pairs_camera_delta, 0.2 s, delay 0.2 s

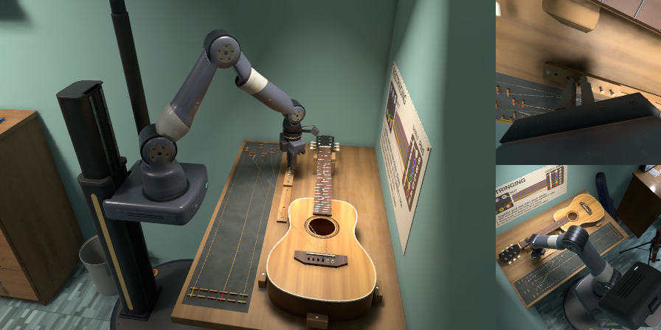R 165 2 1418, 4 84 54, 41 48 -78, 12. Base. Camera 816, -4 -84 -54

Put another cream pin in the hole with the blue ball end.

position x=+0 y=+1 z=+0 rotation rx=+0.0 ry=+0.0 rz=+0.0 grip=-12 | base forward=+0 left=+0 turn_left=+0.0
